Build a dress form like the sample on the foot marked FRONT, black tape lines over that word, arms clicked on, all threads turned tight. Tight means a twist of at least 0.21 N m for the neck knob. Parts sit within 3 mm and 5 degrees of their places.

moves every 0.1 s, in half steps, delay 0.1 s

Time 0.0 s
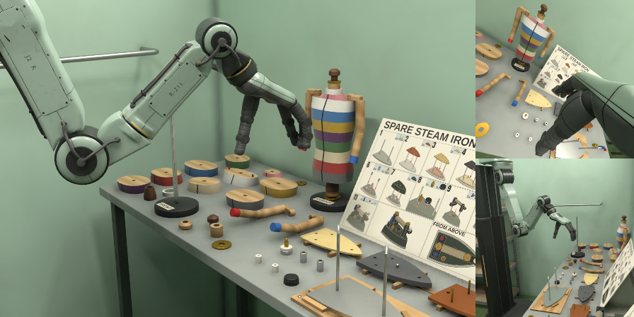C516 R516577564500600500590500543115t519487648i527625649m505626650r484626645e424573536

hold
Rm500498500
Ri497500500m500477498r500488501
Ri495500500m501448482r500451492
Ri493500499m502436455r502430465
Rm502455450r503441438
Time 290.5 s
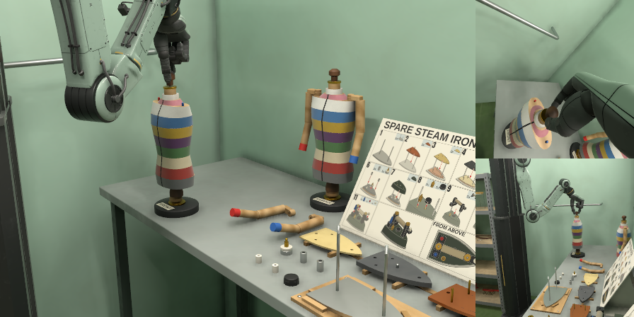C516 R455551652501600500513500599014t520532648i521576650m508554577r486551567e425550563

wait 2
Rt501512497i502489497
Rt501504499i501496499m500500502r500500501
R498500500t500495500i500505500m500500503r500499502
Rt497496500i502504500m500500503r500499503
Rt491498500i509502500m500500503r500499503
Rt485504500i515496500m500500503r500500503
Rt484509500i516492500r500500502
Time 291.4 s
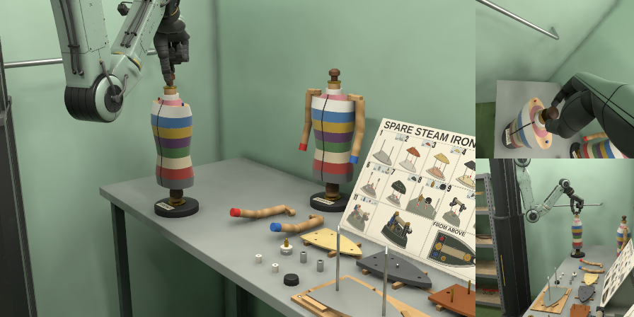C516 R455551652501600500512500599018t510529648i530579650m508554581r486550571e425550563

Rt489510500i509491500m500500502r500500502
Rt498510500i501491499
Rt507511500i495489498m500500501
Rt510511499i493489497m500500501r500500501
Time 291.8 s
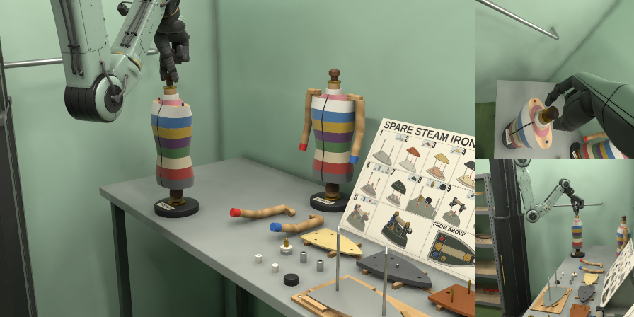C516 R455551651501600500512500599002t501540648i538568650m508553582r486550573e425550563

Rt510506500i494493498
Rt510505499m500500501
Rt511505499i494493497
Rt512506498i494494496
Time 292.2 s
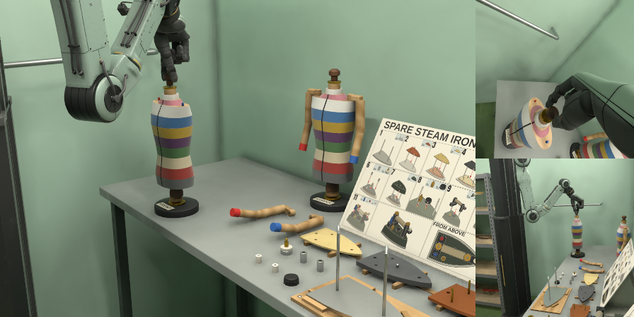C516 R455551652501600500512500599004t504538649i535569650m508553584r486550574e425550563

Rt513507498i493494496
R500500498t514508498i493493497
Rt513509498i493492497r500500501
Rt512510497i494490497
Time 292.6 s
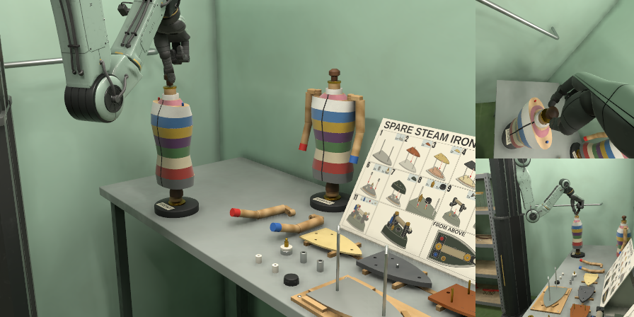C516 R455551652501600500512500599012t513533649i526575650m508553584r486550574e425550563

Rt510511497m500500501
Rt503499500i497502500
Rt501496500i499504500
Rt500496500i501504500
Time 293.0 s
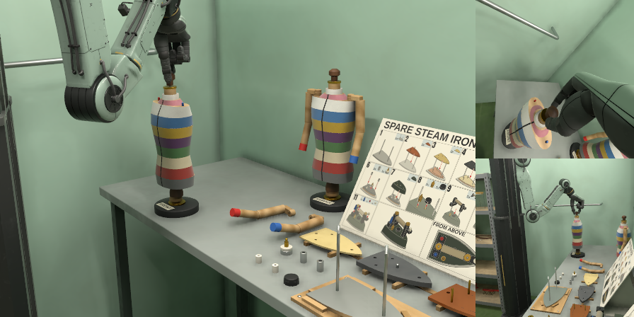C516 R455551651501600500512500599015t519531649i521577650m508553585r486550575e425550563

Rt495498500i506502500
Rt487502500i512498500
Rt483507500i516493500
Rt485509499i513491499
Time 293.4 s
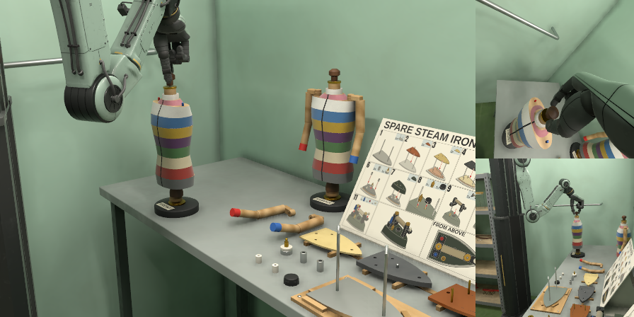C516 R455551651501600500512500599015t507531649i534577651m508554585r486550575e425550563

Rt495510499i505491499
Rt504511499i497490498
Rt509511499i493489497
Rt510507500i494492498
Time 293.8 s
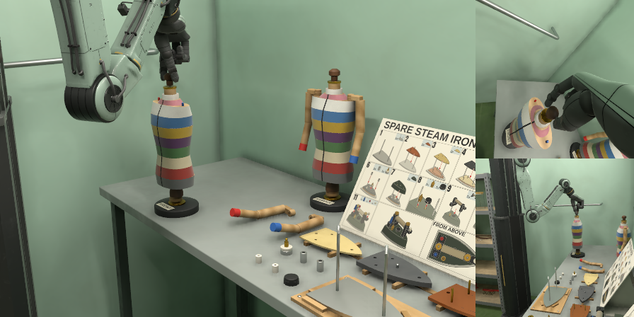C516 R455551651501600500512500599001t502541648i538568649m508554585r486550575e425550563

Rt510505500
Rt510505500i494493498
Rt511505499i493493497
Rt512506498i493494496
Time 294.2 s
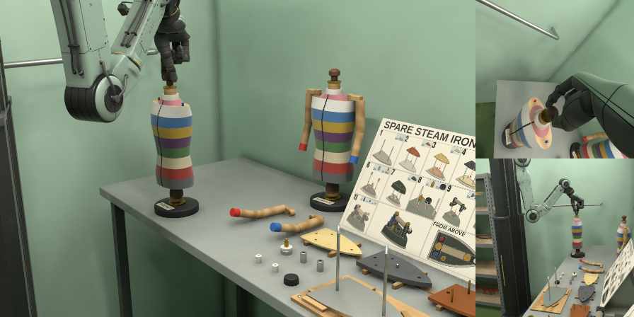C516 R455551652501600500512500599005t506537649i534570651m508554585r486550575e425550563

Rt513507498i493493496
Rt513508497i493492496
Rt512509498i493491497
Rt511511497i495490497
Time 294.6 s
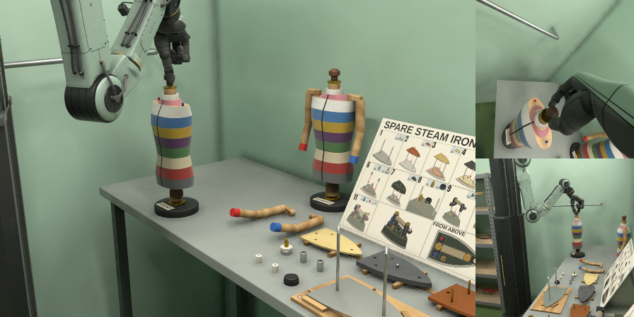C516 R455551652501600500512500599012t514533648i526575650m508554585r486550575e425550563

Rt505499500i496501500
Rt502497500i498503500
Rt501495500i500504500
Rt497497500i504503500
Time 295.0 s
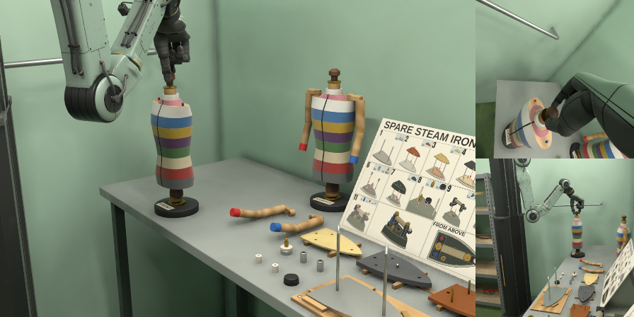C516 R455551651501600500512500599017t519530649i521579650m508554585r486550575e425550563

Rt490500500i510500500
Rt484506500i515495500
Rt484509500i515491500
Rt491510499i508491499
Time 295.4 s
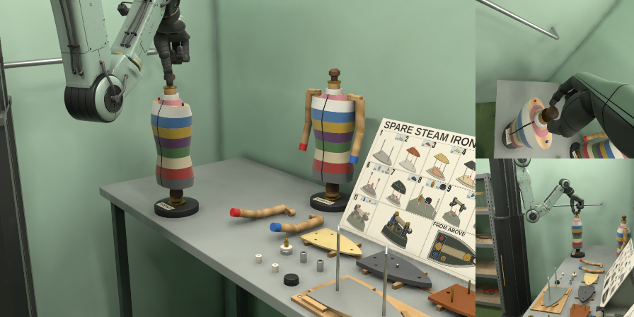C516 R455551651501600500512500599015t506531649i534577651m508554585r486550575e425550563

Rt501510499i500490498
Rt508511499i494489497
Rt509510499i493489497
Rt509506500i494493498
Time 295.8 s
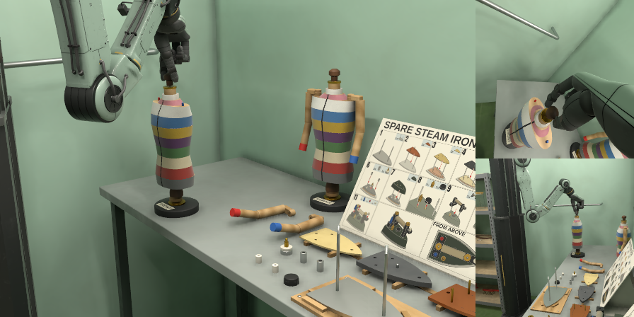C516 R455551651501600500512500599001t503541648i537568650m508554585r486550575e425550563

Rt510505500
Rt511505499i494494497
Rt512506499i493494497
Rt513506498i492494496
